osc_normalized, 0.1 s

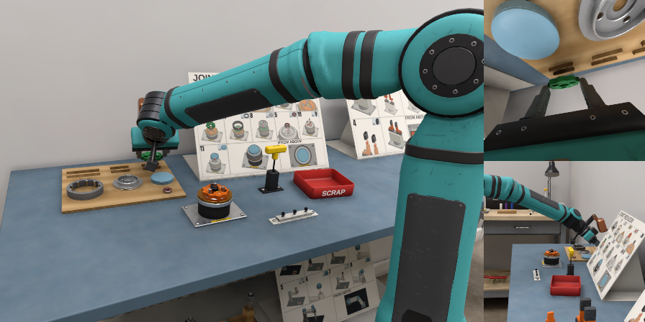R 757 199 905, 72 -16 -67, 21 98 0, 58. Camera -116 491 1258, 77 -52 -37, -53 -84 8

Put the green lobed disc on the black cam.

[-0.112, -0.021, 0.052, -0.001, 0.000, 0.031, 0.13]
